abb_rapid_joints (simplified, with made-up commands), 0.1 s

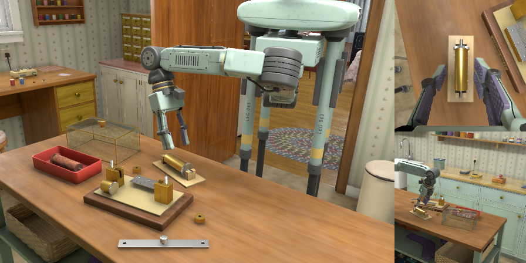R joints -17 112 84 114 -104 -110 19, 585 -203 938, 19 38 -91, 90 -43 0, 48. Torso joints 614. Base. Camera 1394 254 1331, -84 -41 -36, -44 90 2
MoveAbsJ [-17.3,112.2,84.0,114.2,-104.4,-109.8,19.2], v10, fine, tool0;
g_MoveTo 48.3;
Set_torso [613.5];
Set_base [0.0,0.0,0.0];

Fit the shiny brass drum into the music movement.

MoveAbsJ [-17.3,112.0,84.3,114.4,-104.1,-109.6,19.0], v20, fine, tool0;
